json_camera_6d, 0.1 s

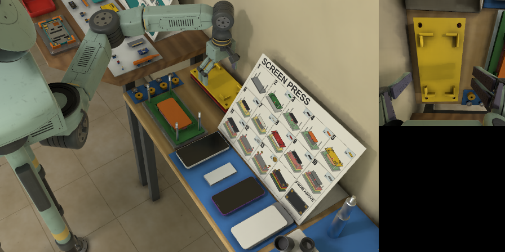R 103 -179 1473, 0 65 76, -84 41 -35, 120. Camera 1099, -1 -64 -77
{"arm": {"position": [0.103, -0.179, 1.473], "rotation": [0.538, 0.643, -0.545, -0.843, 0.411, -0.348], "gripper": 0.120}}

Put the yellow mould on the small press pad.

{"arm": {"position": [0.107, -0.175, 1.481], "rotation": [0.538, 0.645, -0.542, -0.843, 0.419, -0.338], "gripper": 0.120}}
